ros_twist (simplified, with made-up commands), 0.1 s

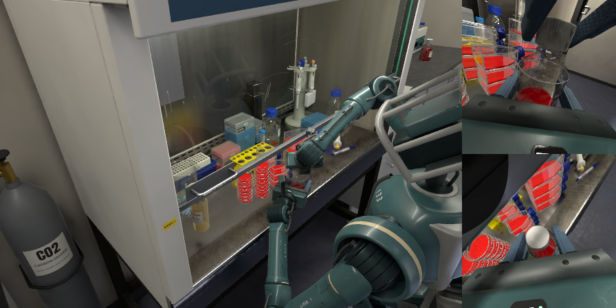R 431 -33 934, 53 -54 -65, -71 -70 0, 54. L 435 -41 853, 34 -94 -6, -94 -34 -1, 71. Camera -94 741 1535, 64 -57 -51, -68 -73 -5

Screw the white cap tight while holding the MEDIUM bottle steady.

right_twist: {linear: {x: -0.005, y: 0.007, z: 0.007}, angular: {x: -0.01, y: 0.00, z: 0.48}}
right_gripper: {position: 0.054}
left_twist: {linear: {x: 0.000, y: 0.000, z: 0.000}, angular: {x: 0.00, y: 0.00, z: 0.00}}
left_gripper: {position: 0.062}
